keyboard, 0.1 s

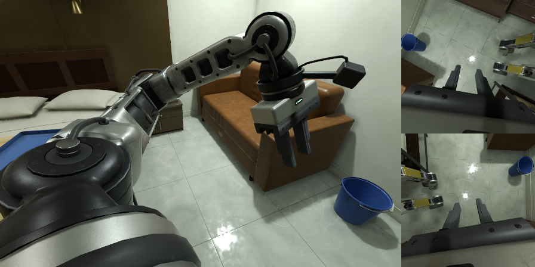R 380 212 -60, -2 90 42, 84 -21 50, 36. L 180 211 246, 38 91 -19, -79 21 -57, 35. Base. Head 57 34. Camera 1292, 0 56 83, 100 0 0

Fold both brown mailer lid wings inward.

B -10 0 -1.5
